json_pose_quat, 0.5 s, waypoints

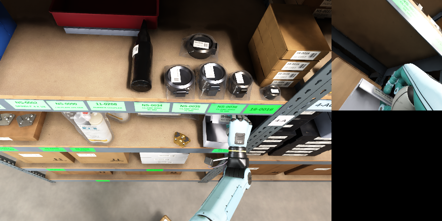R 463 -647 1082, 64 -69 -34, 22 -25 94, 0, tips 17 30 109, 20 47 105, 7 45 63, -10 43 56, -22 42 51. Camera 400 -189 1766, 30 -37 -88, -71 -70 5
{"arm": {"position": [0.463, -0.647, 1.082], "rotation": [0.536, 0.763, 0.293, 0.212], "gripper": 0.000, "thumb": [0.017, 0.030, 0.109], "index": [0.020, 0.047, 0.105], "middle": [0.007, 0.045, 0.063], "ring": [-0.010, 0.043, 0.056], "little": [-0.022, 0.042, 0.051]}}

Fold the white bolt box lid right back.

{"arm": {"position": [0.465, -0.649, 1.084], "rotation": [0.518, 0.776, 0.296, 0.206], "thumb": [0.017, 0.037, 0.102], "index": [0.022, 0.037, 0.100], "little": [-0.021, 0.042, 0.051]}}
